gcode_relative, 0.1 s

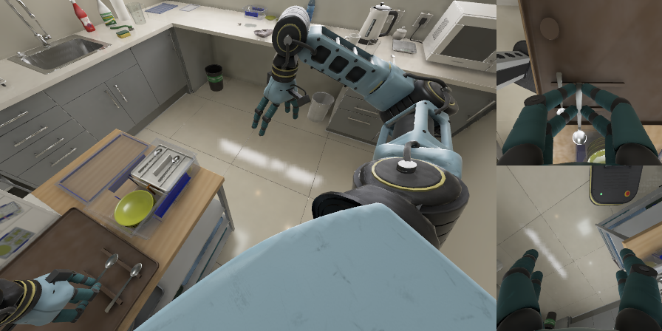R 398 -331 231, 0 0 -100, 0 100 0, 112, tips 19 -66 131, 19 66 131, -19 66 131, -19 -66 131. L 298 305 76, 1 0 -100, 86 50 1, 5, tips 19 10 131, 19 -12 131, -19 -9 130, -19 9 130. Base. Camera 111 -39 577, 46 -31 -83, -55 -83 0

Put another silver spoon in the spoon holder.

T2 G91 G1 X6.7 Y-9.7 Z15.8 A-0.1 B0.6 C0.0 S0.0
